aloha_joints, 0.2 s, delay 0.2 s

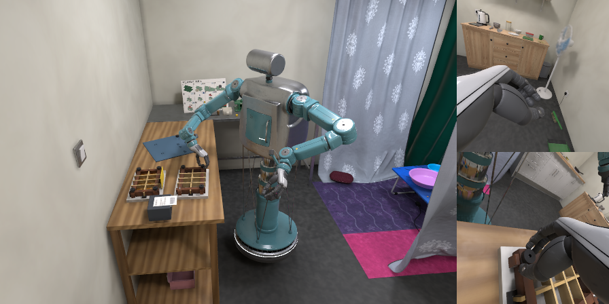R joints 41 43 -52 91 89 -73 -72, 406 -187 64, 0 0 -100, -21 98 0, 31, tips 15 24 124, 24 70 126, 7 69 125. L joints 80 81 -106 122 0 -62 172, 506 423 221, 78 -25 -57, -31 -95 0, 13, tips 15 -33 124, 21 -61 125, 4 -61 125. Torso joints 369. Base. Camera 1347 1162 1020, -57 -67 -47, -76 65 -1
[1.395, 1.420, -1.845, 2.133, 0.003, -1.087, 2.996, 0.14, 0.015, -0.033, 0.124, 0.021, -0.061, 0.125, 0.004, -0.061, 0.125, 0.724, 0.753, -0.909, 1.593, 1.550, -1.279, -1.253, 0.32, 0.015, 0.024, 0.124, 0.024, 0.070, 0.126, 0.007, 0.069, 0.125, 0.369, 0.000, 0.000, 0.000]

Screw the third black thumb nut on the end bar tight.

[1.395, 1.420, -1.845, 2.134, 0.002, -1.087, 2.996, 0.13, 0.015, -0.033, 0.124, 0.021, -0.061, 0.125, 0.004, -0.060, 0.125, 0.879, 0.603, -1.007, 1.368, 1.598, -1.594, -1.714, 0.32, 0.015, 0.024, 0.124, 0.024, 0.070, 0.126, 0.007, 0.070, 0.126, 0.369, 0.000, 0.000, 0.000]
